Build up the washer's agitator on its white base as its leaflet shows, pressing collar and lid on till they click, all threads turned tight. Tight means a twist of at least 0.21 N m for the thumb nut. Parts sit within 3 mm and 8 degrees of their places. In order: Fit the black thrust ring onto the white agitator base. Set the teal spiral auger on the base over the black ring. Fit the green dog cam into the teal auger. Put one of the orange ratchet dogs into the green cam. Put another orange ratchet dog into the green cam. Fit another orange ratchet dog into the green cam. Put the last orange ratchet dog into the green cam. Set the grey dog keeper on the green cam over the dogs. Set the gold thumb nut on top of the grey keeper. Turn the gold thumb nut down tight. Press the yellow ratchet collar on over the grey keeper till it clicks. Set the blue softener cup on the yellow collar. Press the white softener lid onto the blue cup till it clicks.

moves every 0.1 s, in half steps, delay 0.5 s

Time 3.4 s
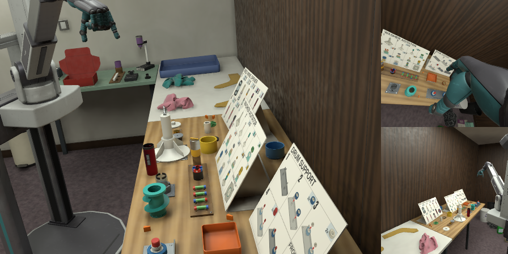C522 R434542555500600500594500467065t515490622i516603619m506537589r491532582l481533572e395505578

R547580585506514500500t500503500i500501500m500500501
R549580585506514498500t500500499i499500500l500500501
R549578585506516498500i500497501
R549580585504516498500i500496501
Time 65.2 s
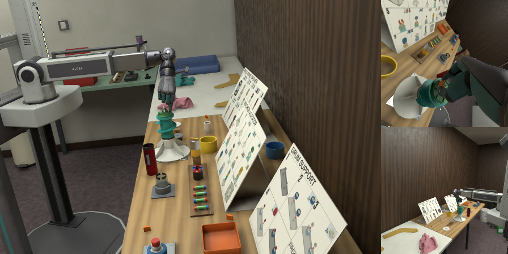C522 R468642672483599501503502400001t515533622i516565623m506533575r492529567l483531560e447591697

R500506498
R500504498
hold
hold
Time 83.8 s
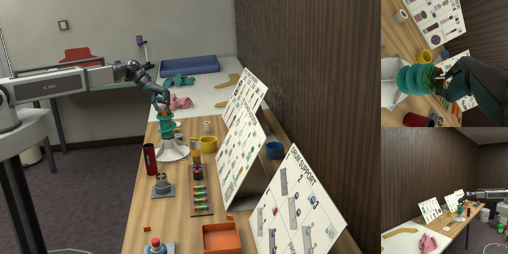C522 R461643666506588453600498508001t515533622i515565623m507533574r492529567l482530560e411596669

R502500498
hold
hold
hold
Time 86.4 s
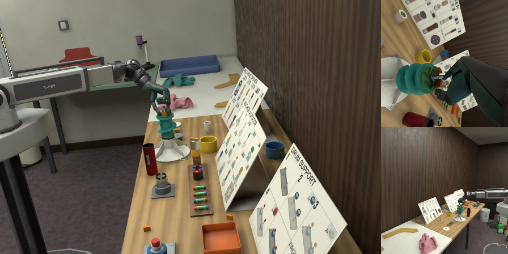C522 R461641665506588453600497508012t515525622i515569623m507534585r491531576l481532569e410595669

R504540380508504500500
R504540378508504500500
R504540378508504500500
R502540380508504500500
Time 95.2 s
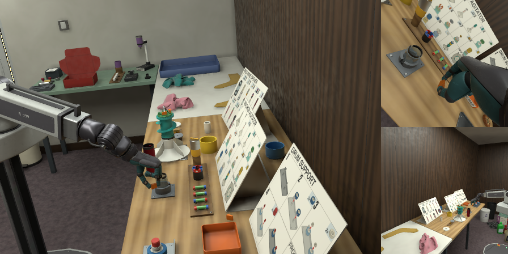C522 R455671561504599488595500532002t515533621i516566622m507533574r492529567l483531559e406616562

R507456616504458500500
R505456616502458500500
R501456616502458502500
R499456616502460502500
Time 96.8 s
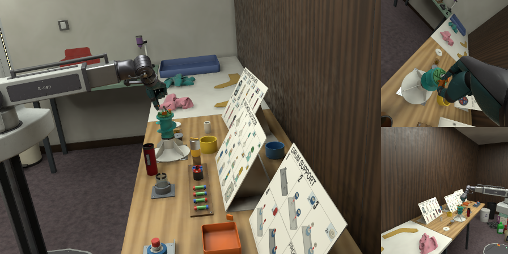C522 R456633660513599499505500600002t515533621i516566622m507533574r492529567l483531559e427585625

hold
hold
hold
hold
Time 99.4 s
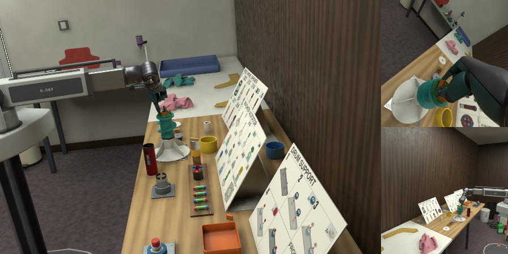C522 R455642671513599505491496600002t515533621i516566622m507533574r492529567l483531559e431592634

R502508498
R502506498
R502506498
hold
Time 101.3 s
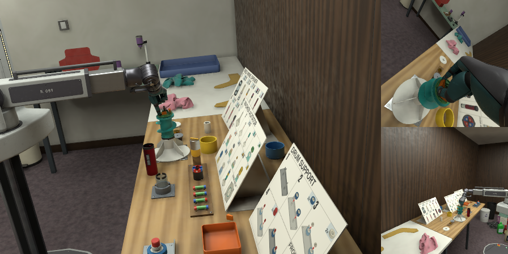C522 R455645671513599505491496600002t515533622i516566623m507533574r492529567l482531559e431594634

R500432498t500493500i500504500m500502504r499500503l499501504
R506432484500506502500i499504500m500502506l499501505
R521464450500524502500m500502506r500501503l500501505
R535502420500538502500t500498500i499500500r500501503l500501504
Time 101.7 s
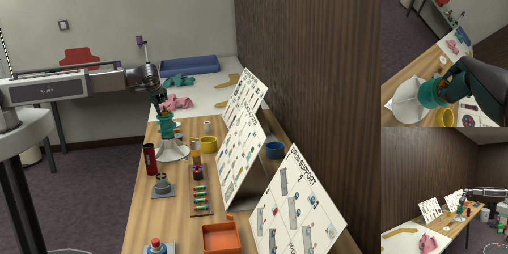C522 R455644671513599505491496600004t515531621i516568623m507533574r493529567l483531559e431594634

R543526401500546504500m500501503r500501503
R547538395500550504500m499501503r499501503l500501502
R547542393500552502500r499501503l500501502
R547542393498552502500m500501503r500501503
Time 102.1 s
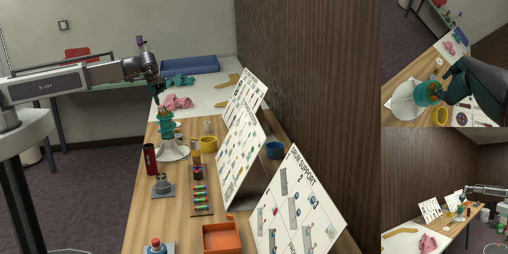C522 R456631668512599504495496600013t515525621i515572623m507535579r492529570l482532563e431584633

R547542391498552502500
R547542393500550502500r500500502l501500503
R547542391500552502500m500500501
R547542391500552502500
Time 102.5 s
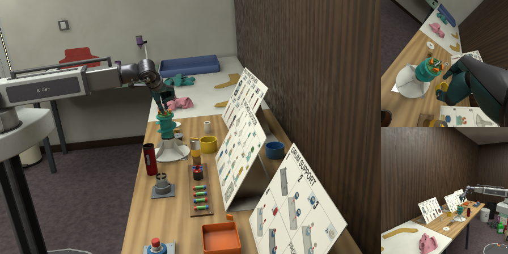C522 R465637648510599501529496596015t515524621i515571623m506536584r491531575l482532566e431587619

R547542391500552502500
R547544393500552502500
R547542391500552500500l500500501
R547542391500552500500
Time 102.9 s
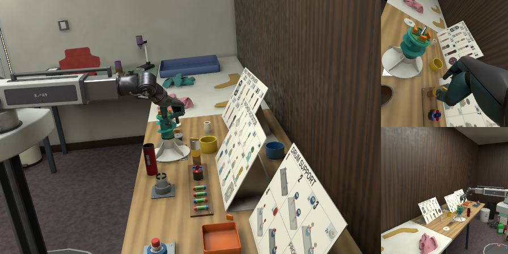C522 R475646626508600498562497578015t515524621i515571623m507536586r491531578l482533569e432594604

R547542391500552500500
R547544393500552502500
R547544391500552502500
R549542391500552500500
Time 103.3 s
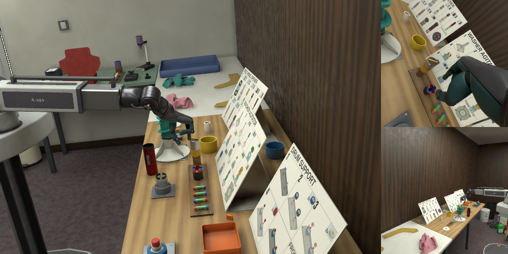C522 R485655604504600497587498550015t515524621i515571623m507536586r491531579l482533570e435601592

R547542391500552500500
R547542391502552500500
R547544391502552500500
R547544393500552500500
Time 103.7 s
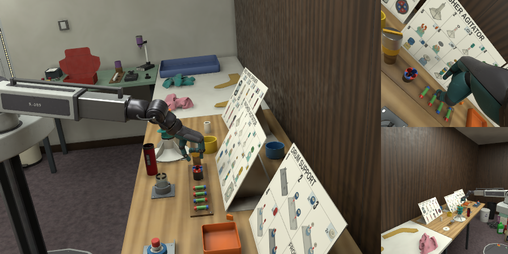C522 R494664581501600497599499514015t515524621i515571623m507536586r491531579l482533570e441609581

R547542393500552498500
R545542399500548498500
R537544416500540498500
R527546440500530500500
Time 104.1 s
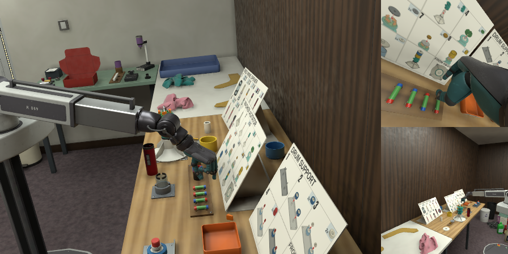C522 R504672559500600499597500477015t515524621i515571623m507536586r491531579l482533570e451616569

R514546466498518500500
R506536486
R500520496
R500506498500500500500
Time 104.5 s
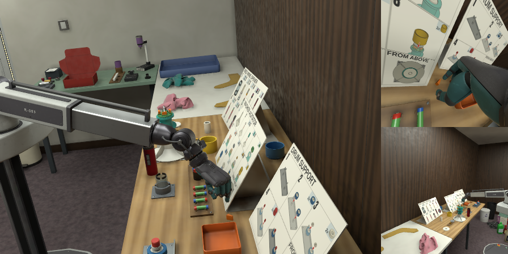C522 R513681537500600501583500444015t515524621i515571623m507536586r491531579l482533570e464624558

R500500500
hold
hold
hold
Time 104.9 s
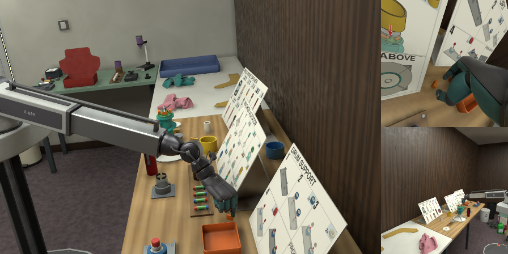C522 R516689531500600500576500435015t515524621i515571623m507536586r491531579l482533570e470632553

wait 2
R500502500
R502504500
R506508502500502500500
R508508502
R506510502
R504510502
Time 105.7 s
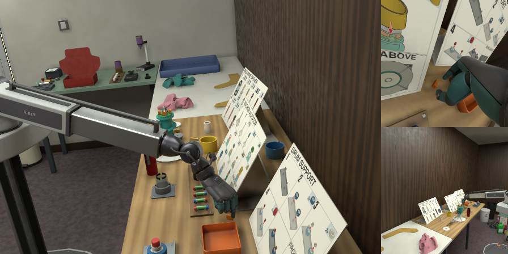C522 R516690531500600500576500435015t515524621i515571623m507536586r491531579l482533570e470633553

R504508504
R506508504500502500500
R506510504
R504510504
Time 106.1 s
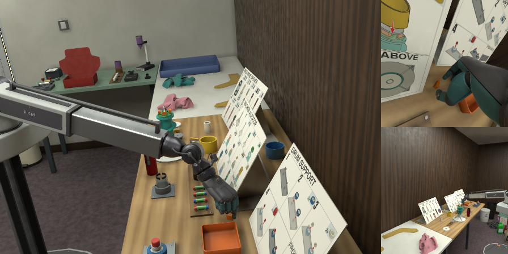C522 R517691532500600500576500435015t515524621i515571623m507536586r491531579l482533570e471634554

R502508502
R500508500
R500508498
R500508498
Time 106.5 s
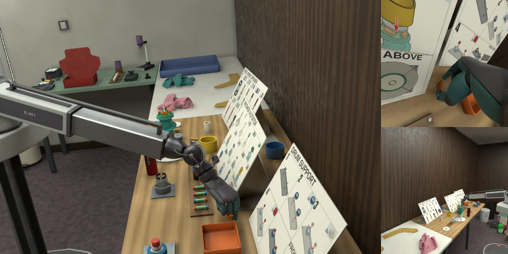C522 R518693533500600500575500434015t515524621i515571623m507536586r491531579l482533570e472636555

R500500498t500499501
hold
hold
hold
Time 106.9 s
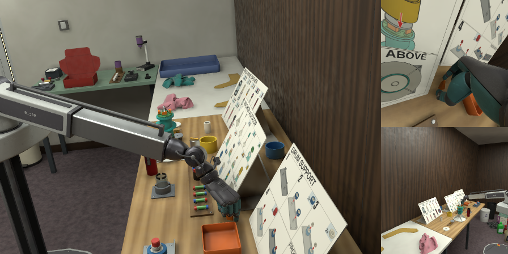C522 R519695533500600500575500434015t515524621i515571623m507536586r491531579l482533570e473638555

hold
hold
R500498500
R500496500
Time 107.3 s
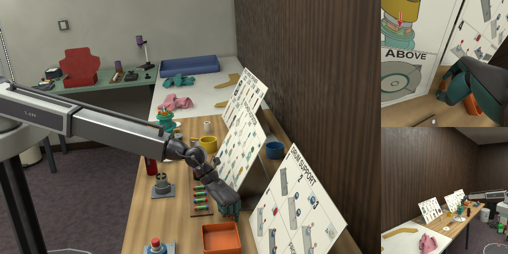C522 R519695533500600500575500434015t515524622i515571623m507536586r491531579l482533570e473638555

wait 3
R498498498
R498498496500498498500t500503500i500501501
Rt500506500i500498501
Ri500496500
Rt500505500i501492500
Rt500505500i501493499
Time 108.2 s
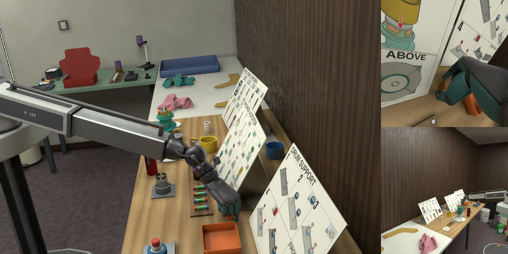C522 R519695533500600500575500434016t515523622i515571623m507536586r491531579l482533570e473637555

Rt500505499i501494499
Rt500502500i500499500
Rt500504498i500498500m500500499r500500498
Rt501506497i501495499m500498496r500499496l501499497
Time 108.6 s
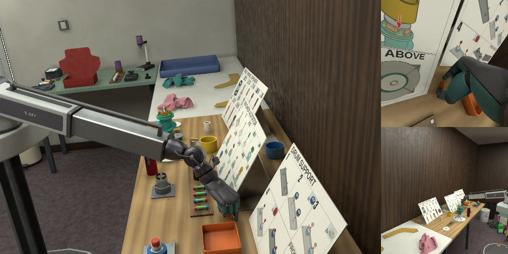C522 R518694533501600500576499435010t515528622i515570623m507536586r491531579l482533570e472637555

Rt501506498i501494499l501499496
Rt501506499i501493499m500498496r500499496
Rm500498496r500499496l501499496
Rm500499496r500499496l501499496
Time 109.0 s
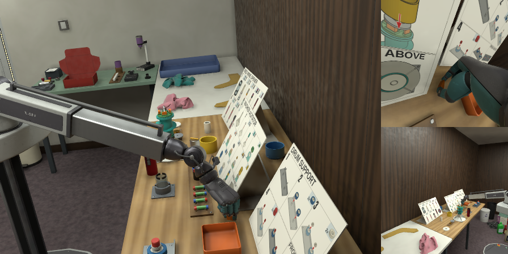C522 R518694533501600500576499435005t515531622i516565622m507536586r491531579l482533570e472637555

R500496498m500499496r500499496
R500478498t500507498m500499496r500499496l501500497
R500454500m500499496r500499496
R498424508
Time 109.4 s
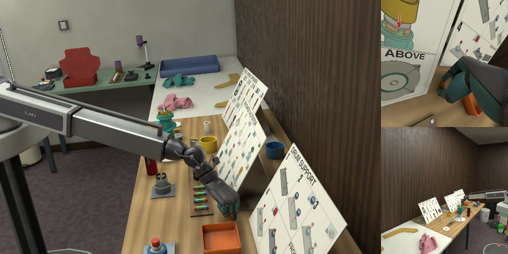C522 R518694533501600500576499435003t515532622i516564623m507534582r491530575l483532566e472637555

R494408522500496500500
R485420554500490500500t501507498r500500497
R477440586500486502500
R473456604500484500500
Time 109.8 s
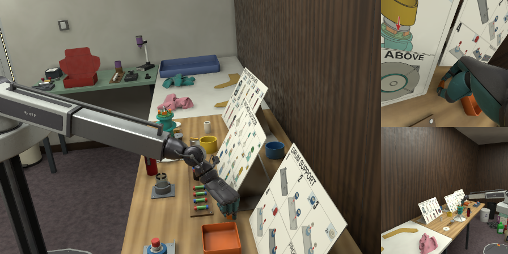C522 R518693533501600500576500435002t515531622i516563622m507533577r492529571l483531562e472636555

R473462608502482500500
R471464610502482500500
R471464610502482502500
R471464610500482502500
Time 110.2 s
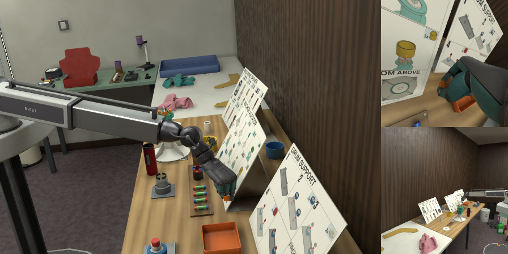C522 R517676539501600500578499437002t515531622i516563622m507532575r492528569l483531560e469621560

R471464608500482500500
R467464608502482500500
R465466606502482500500
R463466606502482502500
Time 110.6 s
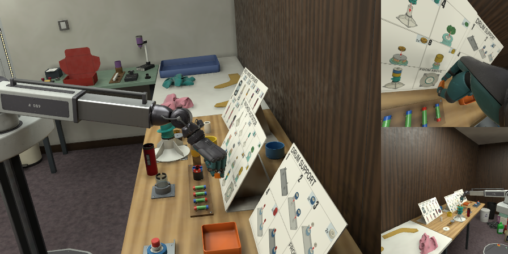C522 R511667561501600500585499447002t515531622i516563622m507532575r492529568l483531560e461613577

R463464606502482502500
R461464605502482500500
R457466605502482500500t502508498r500501498
R455466603502482500500
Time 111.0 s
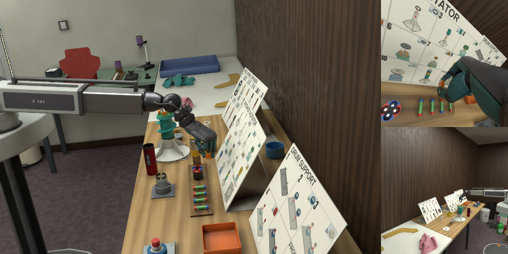C522 R505659585501600499591499459002t515531622i516563622m507532575r492529568l483531560e453606594

R455466603502482502500
R451466601502482502500
R451466601502484500500
R449466601502484500500
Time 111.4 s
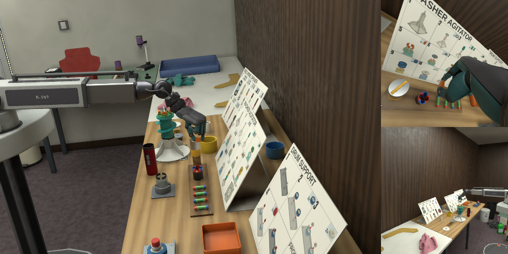C522 R496652608501600500596499471002t515531622i516563622m507532575r492529568l483531560e444600611

R447466601500484502500
R447466599500482502500
R447468599502482502500
R449468597502484500500
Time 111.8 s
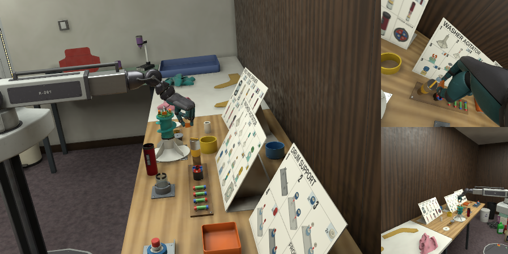C522 R486645630501600500599499484001t516532622i516563622m507532575r492529568l483531560e434593626

R451470591502486500500
R457480581502486502500
R465492570502488502500
R479512544502492500500
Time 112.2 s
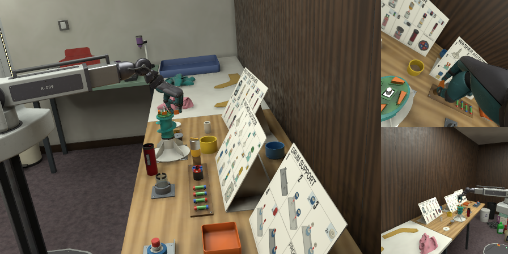C522 R475637651501600499600499495002t516532622i516563622m507532575r492529568l483531560e423588641

R490526518502496500500
R498522502
hold
hold
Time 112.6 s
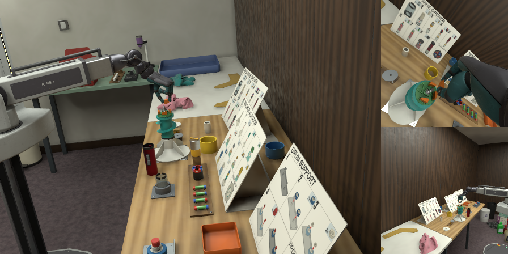C522 R464632671501600500600499506002t516532622i516563622m507532575r492529568l483531560e414583654

hold
hold
hold
hold
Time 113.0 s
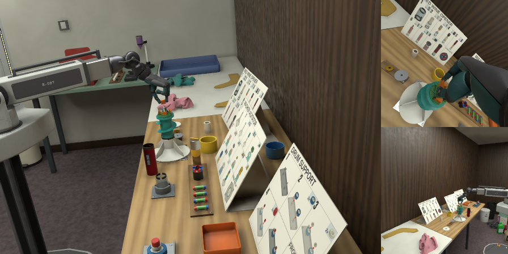C522 R461635678501600500599499510002t516532622i516563622m507532575r492529568l483531560e412586658

R502498496
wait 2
R502500498
hold
R502504498
R502508496500500498500
R502512496500502498500
R502512496500502498500
R502510498500502496500
R502508498
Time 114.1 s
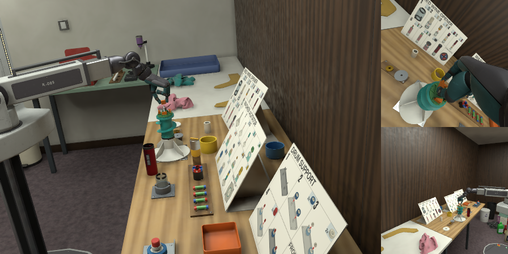C522 R461635677501600501599499510002t516532622i516563622m507532575r492529568l483531560e412586658

R502510498500502498500
R502512496500502498500
R502512496
R502510496500500498500
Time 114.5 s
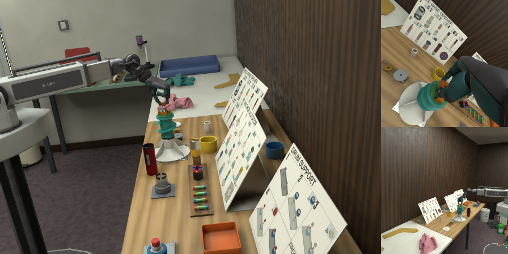C522 R461637677502600501600498509002t516532622i516563622m507532575r492529568l483531560e412588658

R502510498
R502510498
R502508498
R500506496
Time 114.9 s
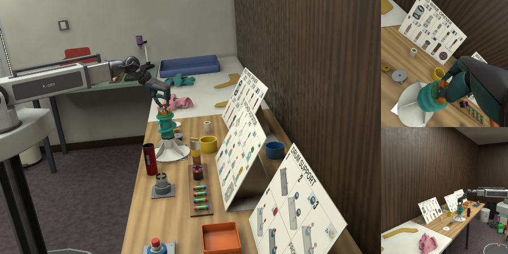C522 R462640677504600500600496508002t516532622i516563622m507532575r492529568l483531560e411590658

R500506496
R502508498
R502508498
R502508498
